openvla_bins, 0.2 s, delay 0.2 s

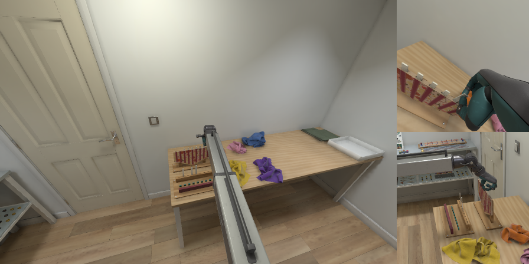R 52 113 1125, 2 89 46, -14 -45 88, 0, tips 17 41 103, 20 52 102, 7 33 70, -8 29 64, -17 31 56. Base. Camera 1694, 0 -86 -51

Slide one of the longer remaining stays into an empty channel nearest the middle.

128 131 130 128 128 128 0 128 125 129 128 130 129 128 128 128 128 128 128 128 128 127 128 128 128
